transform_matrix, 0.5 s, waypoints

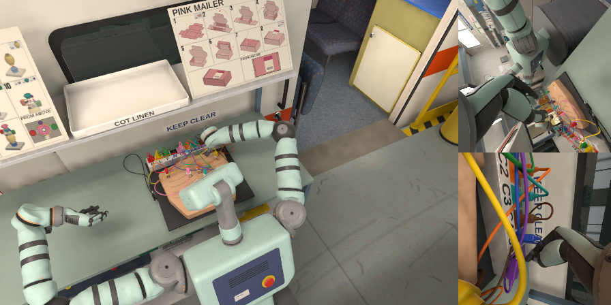R 690 -181 71, 21 -59 -78, 96 26 7, 0, tips 8 44 101, 16 31 101, 6 38 53. L 432 359 199, 50 -70 -51, 82 58 0, 16, tips 13 -19 104, 13 -60 106, 5 -36 62. Base. Camera -221 177 1096, 58 -27 -76, -44 -90 -2
right matrix: -0.166 0.963 0.214 0.690 0.768 0.262 -0.585 -0.181 -0.619 0.067 -0.782 0.071; gripper: 0.000; thumb: 0.008 0.044 0.101; index: 0.016 0.031 0.101; middle: 0.006 0.038 0.053
left matrix: -0.297 0.816 0.495 0.432 0.417 0.578 -0.702 0.359 -0.859 -0.002 -0.512 0.199; gripper: 0.016; thumb: 0.013 -0.019 0.104; index: 0.013 -0.060 0.106; middle: 0.005 -0.036 0.062
base: 0.000 0.000 0.000

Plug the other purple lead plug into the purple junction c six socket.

right matrix: -0.167 0.963 0.214 0.690 0.764 0.263 -0.589 -0.179 -0.623 0.065 -0.779 0.070; thumb: 0.015 0.057 0.095; index: 0.018 0.021 0.095; middle: 0.006 0.037 0.053
left matrix: -0.297 0.816 0.495 0.432 0.417 0.578 -0.701 0.359 -0.859 -0.002 -0.512 0.198
